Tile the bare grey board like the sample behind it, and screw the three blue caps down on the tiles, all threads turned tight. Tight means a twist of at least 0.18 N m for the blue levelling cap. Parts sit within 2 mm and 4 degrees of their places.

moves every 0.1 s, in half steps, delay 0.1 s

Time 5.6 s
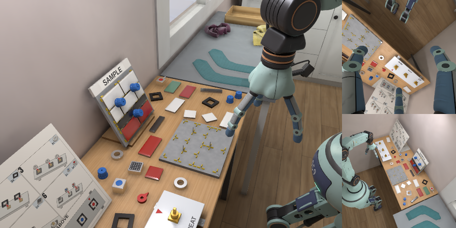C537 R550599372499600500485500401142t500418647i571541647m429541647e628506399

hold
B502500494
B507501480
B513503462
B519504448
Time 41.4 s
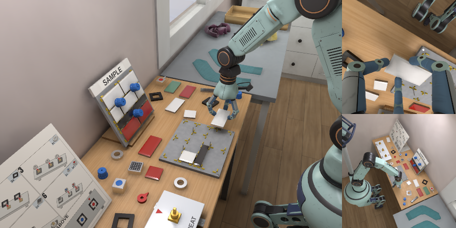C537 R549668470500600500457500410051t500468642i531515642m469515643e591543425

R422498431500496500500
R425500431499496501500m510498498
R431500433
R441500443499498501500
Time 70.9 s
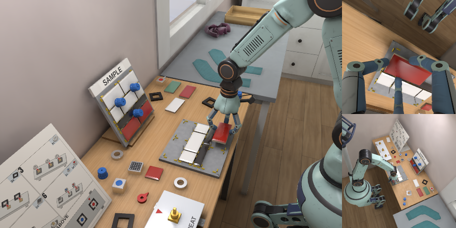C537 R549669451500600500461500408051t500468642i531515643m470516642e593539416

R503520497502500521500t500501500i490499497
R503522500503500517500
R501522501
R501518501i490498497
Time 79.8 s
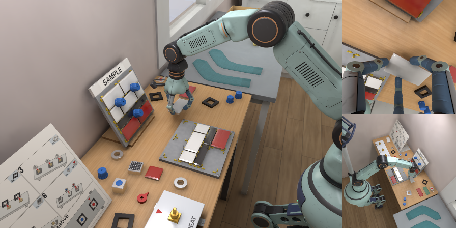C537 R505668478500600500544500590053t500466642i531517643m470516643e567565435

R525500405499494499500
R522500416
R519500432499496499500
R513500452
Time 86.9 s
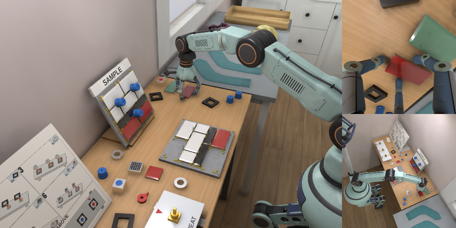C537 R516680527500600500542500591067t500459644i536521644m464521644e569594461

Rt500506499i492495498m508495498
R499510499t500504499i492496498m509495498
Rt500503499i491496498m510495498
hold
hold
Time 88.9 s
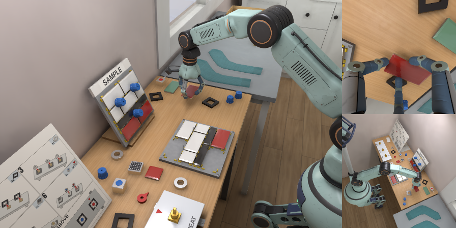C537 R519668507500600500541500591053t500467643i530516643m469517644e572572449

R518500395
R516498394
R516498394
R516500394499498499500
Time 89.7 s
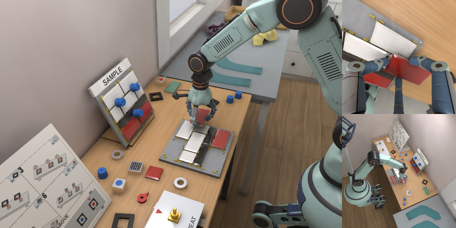C537 R525668460500600500540500592053t500467643i530516643m469517643e579549424

R516500394499498499500
R516498396
R516498396
R515500398
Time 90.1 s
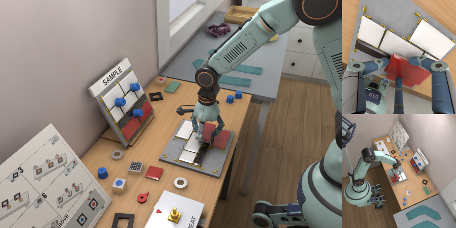C537 R529668437500600500540500592053t500467643i530516643m469517643e584543414

R514500405
R511500416
R509500439
R506500462500498500500m510497497
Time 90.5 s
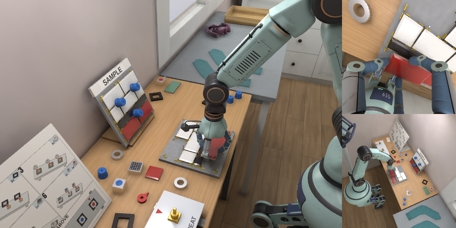C537 R532668417500600500539500592053t500467643i530516643m469517643e588539407

R503504483
R500508494
R500506500
hold
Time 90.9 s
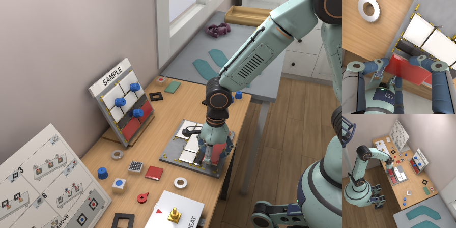C537 R532669413500600500539500592053t500467643i530516643m469517643e588539406

hold
R499500501
hold
R500500500i491499497
hold
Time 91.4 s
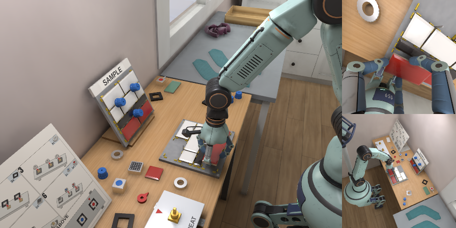C537 R532670413500600500539500592053t500467643i530516643m469517643e587539406

R501506499504500507500
R503512500509502511500
R504518501510502513500i491498498
R503522500509500511500
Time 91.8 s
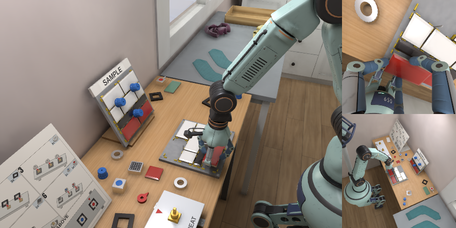C537 R532671413495600504540498592053t500467643i530516643m469517644e588539405

R501520499504500507500m510498497
R499514499
R500510500
R500508500m510497497
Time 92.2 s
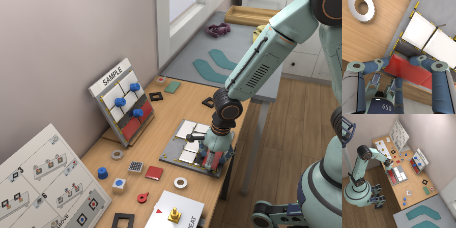C537 R532675413490599507540498592053t500467642i531517643m469517644e586540405

hold
R500504500
hold
hold
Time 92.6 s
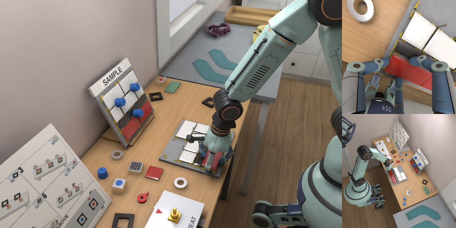C537 R532676413490599507540498592053t500467642i530516643m469517644e586540405

R503504500
hold
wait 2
R503502500t500501500i495499500m505499499
R503498500t500501500i499500500m501500500
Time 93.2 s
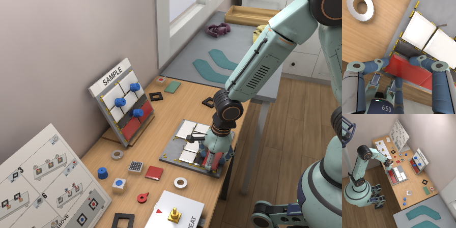C537 R532676413490599507540498592053t500467642i530516643m469517644e586540405

R501496501t500498503i502501503m498501503
R500494500t500497503i503502503m497502503
R500492500t500497503
hold
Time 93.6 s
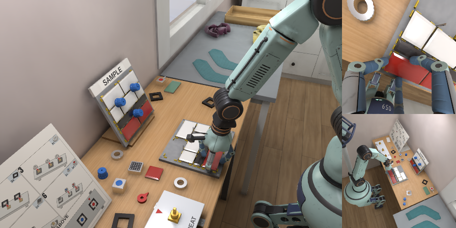C537 R533675413490599507540498592057t500465645i532517645m467518646e587540405

R500498500t500496501i503502501m498502500
Rt500494500i504503500m496503500
Rt500493500i504504500m496503500
Rt500495500i503503500
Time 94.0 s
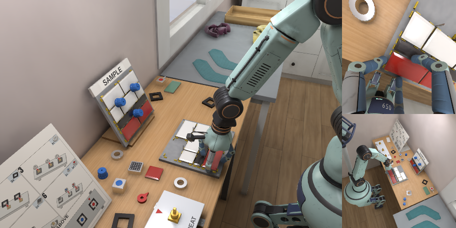C537 R533674413490599507540498592065t500461646i535519647m465520647e587539405

R500498500t500497500i502502500m498501500
R500494500t500498500i502501500
R500488500m499501500
R500476500
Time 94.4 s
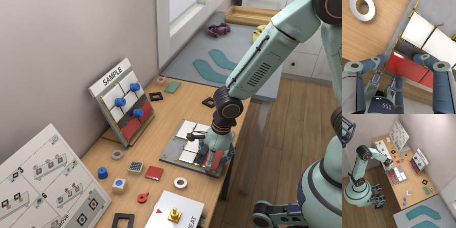C537 R533674413490599507540498592073t500455646i538522646m462522647e588539405

R500464500
R500450500499500499500
R500444500496500496500m499500500
R499448501493500490500
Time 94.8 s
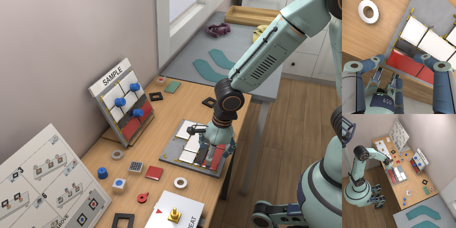C537 R533666413491599506540498592074t500455646i539522646m461523647e594536404

R497458500491500486500
R499472499493500487500
R500482500494500492500
R500492500
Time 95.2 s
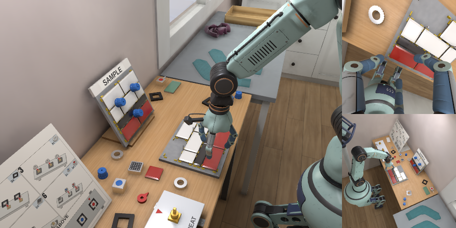C537 R533657413499600501540500592075t500455646i539522646m461522647e598535404

hold
hold
B500501500
B501505500
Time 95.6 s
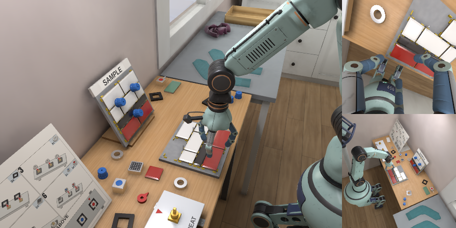C537 R533656413500600500540500592075t500455646i539522646m461522647e597535404

B502511500
B504517500
B505522500
B505527500
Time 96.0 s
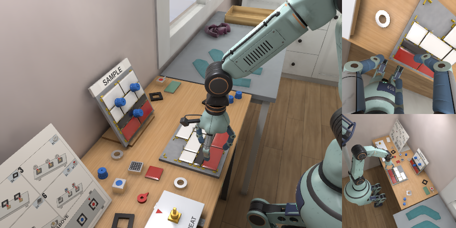C537 R530656409500600500540500592075t500455646i539522646m461522647e595535400

B506530500
B507532500
B507534500
B507535500
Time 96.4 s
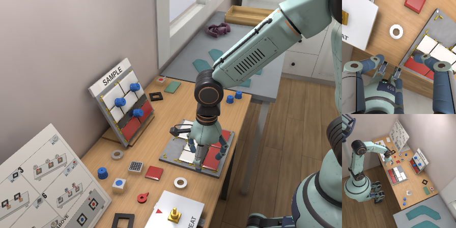C537 R522656397500600500540500592075t500455646i539522646m461522647e588535390

B508535500
B507534499
B507532499
B506529500
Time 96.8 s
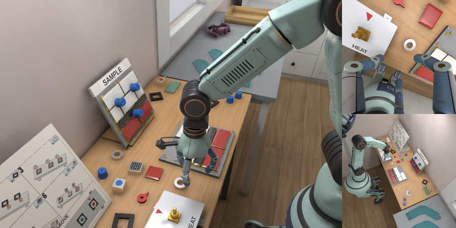C537 R513656385500600500540500592075t500455646i539522646m461522647e579535377

B505525500
B504521500
B503516500
B502510500
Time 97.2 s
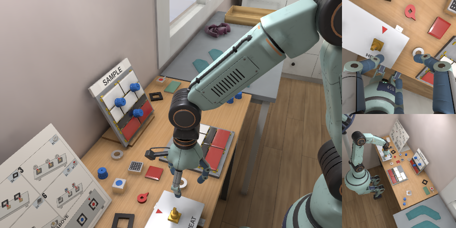C537 R507656376500600500540500592075t500455646i539522646m461522647e572535367

hold
hold
hold
hold
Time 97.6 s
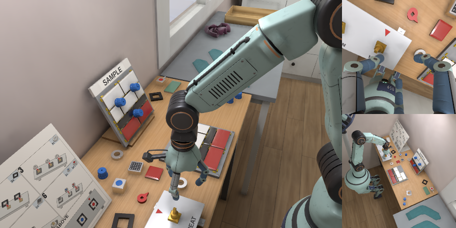C537 R506656375500600500540500592075t500455646i539522646m461522647e571535365

hold
hold
hold
R493500493500492500500t500504500i496498500m503499500
R484500485500480500500t500507499i491495499m507496499
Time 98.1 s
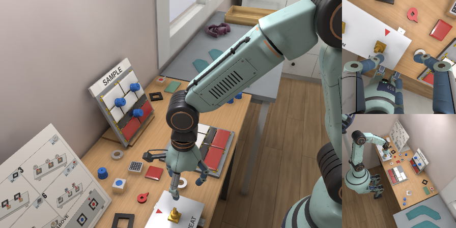C537 R506656375500600500540500592075t500455646i539522646m461522647e571535365

R470500471500464500500t500503500i496498500m503499500
R458500457500448500500t500499499i501501499m500500499
R445500447500432500500
R437500439499422501500
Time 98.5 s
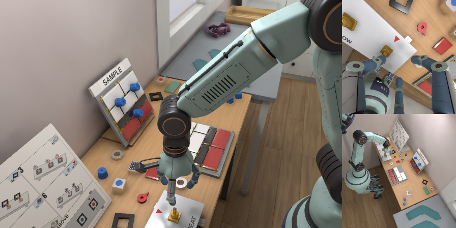C537 R500656368500600500515500599065t500459646i534520646m465521646e566536364

R434500436499420501500
R435500435499418501500
R435500435499418501500
R434500436499418501500
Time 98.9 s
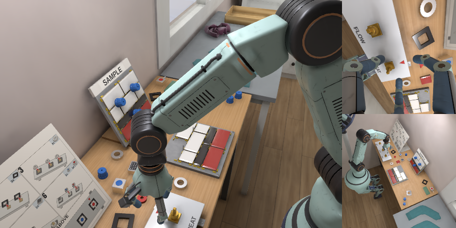C537 R486656355500600500455500590070t500457645i537521645m463521645e556541361

R434500436499420501500
R432500435500418500500
R437500436500418500500
R437500436497420500500
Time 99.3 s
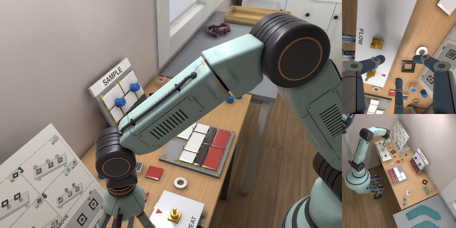C537 R471656340500600501411500546070t500457645i537522645m463521645e544548355

R434500436497418500500
R434500436499418501500
R432502435499418501500
R435504435499420501500
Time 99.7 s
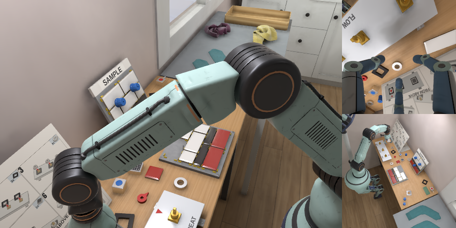C537 R456656326501600500401501486070t500457645i537522645m463521645e534559347

R437514436499420501500
R437524439499422501500
R447540449499436501500
R460550461499450501500
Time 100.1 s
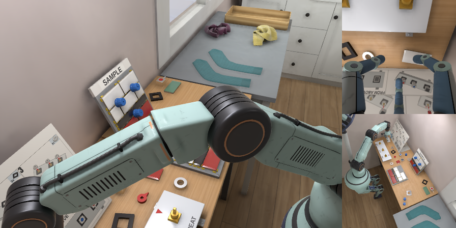C537 R442659312501600501426501433070t500457645i537522645m463521645e523575338

R476548476499470501500
R488542489499486501500
R496532496
R497518500
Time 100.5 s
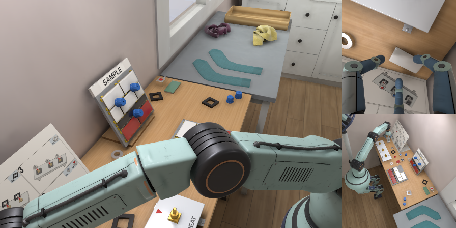C537 R437669306501600500446501416070t500457645i537522645m463521645e517589334

R499508501
hold
R500500500
hold
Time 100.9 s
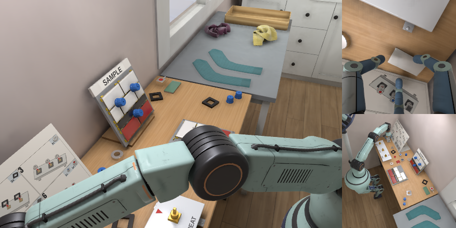C537 R436672306500600500446500416070t500457645i537522645m463521645e517590334

hold
R506516500
R508530500
R507534498
R501532499
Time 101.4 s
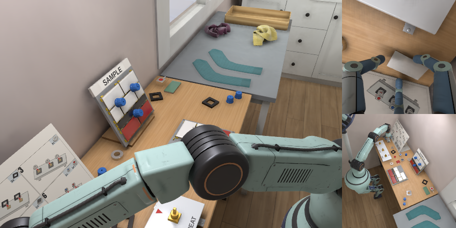C537 R437676306500600500446500416070t500457645i537522645m463521645e517590334

R500524500
R500512500t500502498i498499498m502499498
R500506500t500504499i495497499m505497499
R500504500t500508499i491495498m509495498
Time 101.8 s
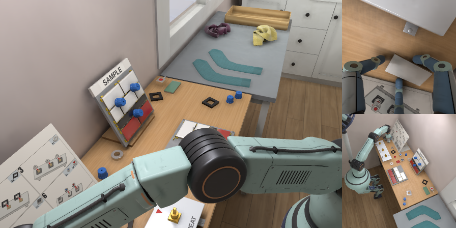C537 R437680306500600500446500416068t500458644i536521644m464521645e516591333

R500504500t500510498i488493497m512493497
R500506500t500506499i493496498m508495498
R500506500t500504498i492496497m508495497
Rt500503498i491497497m509496497
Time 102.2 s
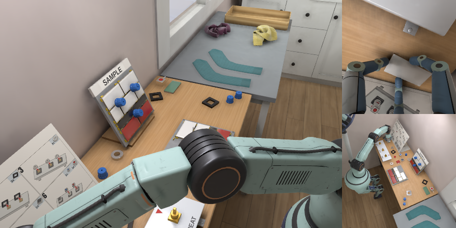C537 R437680306500600500446500416053t500467643i531516643m469516643e516592333

Rt500503499
Rm509497498
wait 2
R501500501
R501496501
R500486500
R500474500500502500500
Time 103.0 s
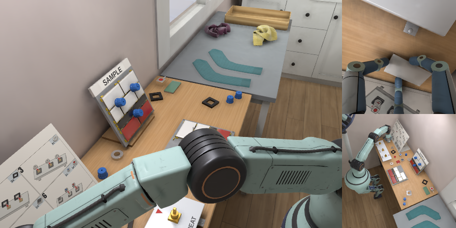C537 R437680306500600500446500416052t500467643i530516643m469516643e516592333

R503466503500504500500t500503498m508497497
R504460510500506500500i492498497
R513462527500518500500
R523466545500532500500
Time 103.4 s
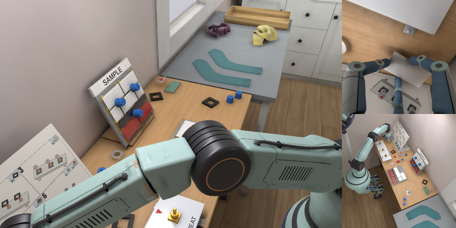C537 R438673308500600500442500418048t500470641i530515642m471514642e517588334

R534474566500546500500
R543480583500558500500
R547488592501564499500
R548496594501566499500
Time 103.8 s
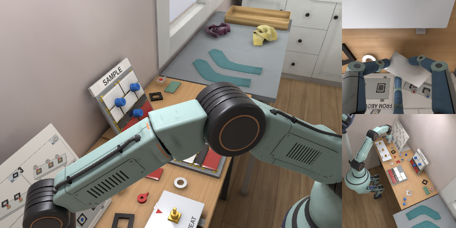C537 R446667323500600500416499445048t500470640i530515642m471514642e523573343

R548500594501568499500
R550498595500568500500
R550498595500566500500
R548500594501566499500
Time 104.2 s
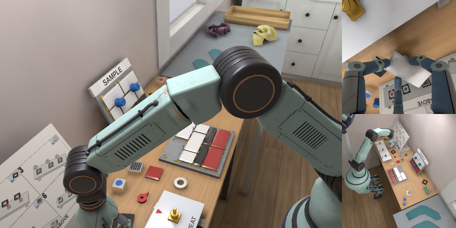C537 R457667344499600500400499494048t500470640i530515642m471514642e531561354

R547500592501566499500
R547498592501566499500
R548498594501566499500
R547500592501566499500
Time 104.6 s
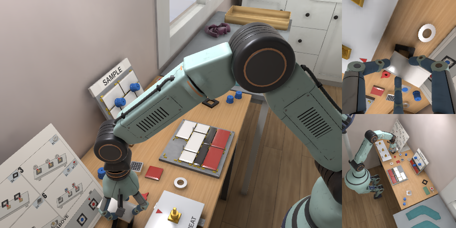C537 R468667365500600500410500543048t500470640i530515642m471514642e538554363

R548500594501566499500
R548500594500568500500
R548500594500568500500
R547500592501564499500
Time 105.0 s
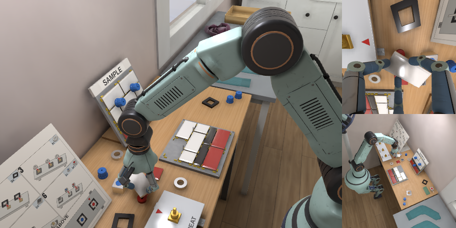C537 R478667386500600499443500582048t500470640i530515642m471514642e545550371

R547498592501566499500
R547498592501566499500
R548500594501566499500
R547500592501564499500
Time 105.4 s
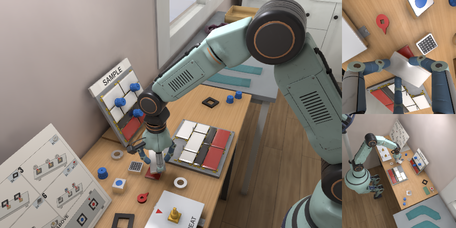C537 R489667406500600499490501600048t500470640i530515642m471514642e550548378

R541500584501558499500
R537500574501552499500
R528500552503538500500
R518500531503524500500
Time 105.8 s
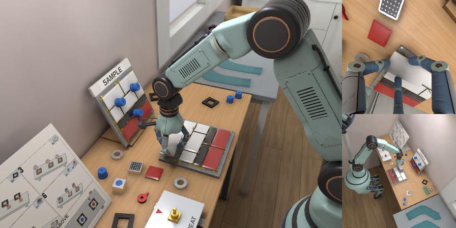C537 R498667424500600499532501595048t500470640i530515642m471514642e553548385

R506504514
R501508504
R500506500
hold
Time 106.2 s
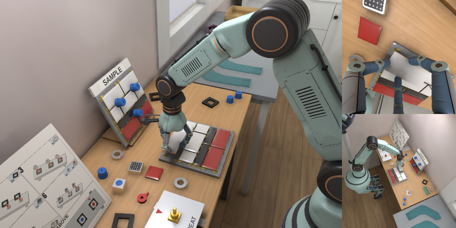C537 R500668427500600500539500592048t500470640i530515642m471514642e553549386

R500500500500500500500
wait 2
R501506499496498499500
R503514497491494497500
R503520500490494496500
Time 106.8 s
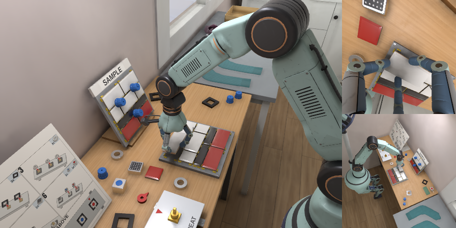C537 R500669426500600499538501592048t500470640i530515642m471514642e552549387

R501522501493496496500
R500522500
R500518500
R500512500
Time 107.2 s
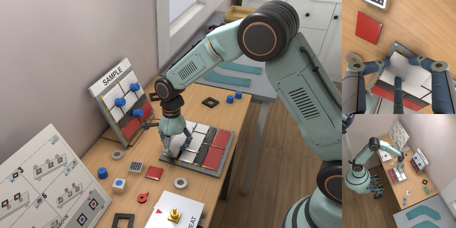C537 R500674426503600494535505593048t500471640i530515642m471514642e550553390

R500510500t500500499i492498496m508498496
R500508500499500499500
hold
hold
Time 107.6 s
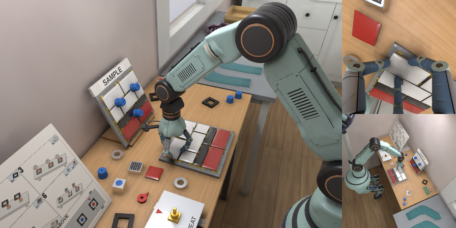C537 R500676426503600494535505593047t500471640i529514640m470514641e549554390

hold
R501500499t500499500i494499499m507499498
R501496499t500494504i500503503m501503502
R500490500t500487506i508507506m493507505
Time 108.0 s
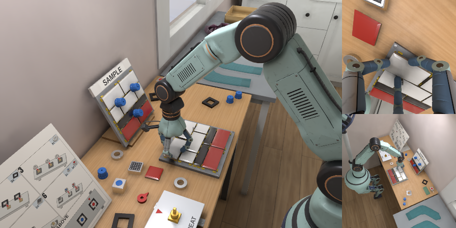C537 R500675426503600493535505593048t500470639i529514640m470514641e549554390

R500488500t500486506i510508506m490509505
R500490500i510507504m491507504
hold
Ri502501501
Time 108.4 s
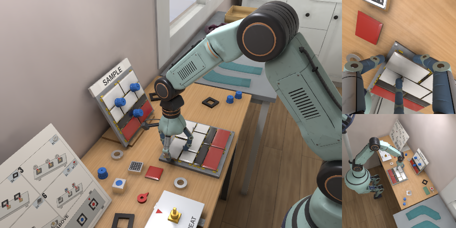C537 R500673426503600493535505593073t500456646i538522647m461522646e550553390

R500498500
hold
hold
R500494500
R500488500
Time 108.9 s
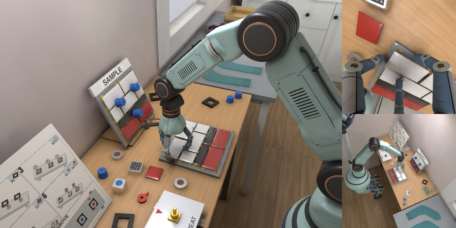C537 R500673426503600493535505593075t500455646i540523647m461523647e550553390

R500486500503500500500
R500488500506500500500
R501494501513498498500
R501498501521498495500
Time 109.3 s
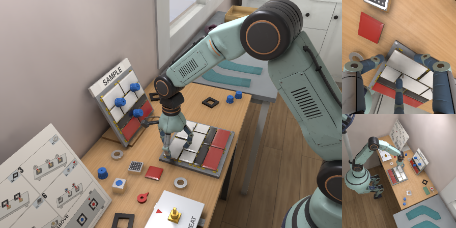C537 R500670426503600495535503593075t500455646i539523647m461523647e551551388

R503500500527500495500
R503502500528500497500
R501504501520500497500
R500504500513500498500
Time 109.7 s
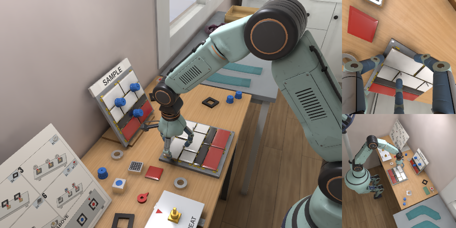C537 R501670427506599513534485593075t500455646i539523647m461523647e551549384

R500508500
R500510500
R501512501
R501510501
